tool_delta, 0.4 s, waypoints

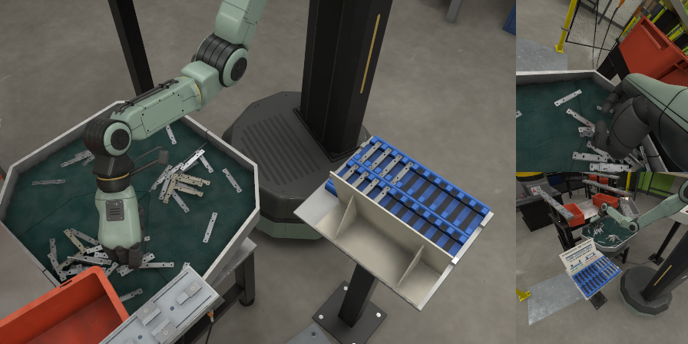R -262 945 471, 1 100 1, 6 1 -100, 6, tips 23 39 128, 24 74 131, 8 53 90, -13 48 80. Base. Camera 1010, -1 81 58, 100 1 0

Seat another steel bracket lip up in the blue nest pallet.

R480509513498499501501t500499501i500500500m500500500r500500500 B500500500
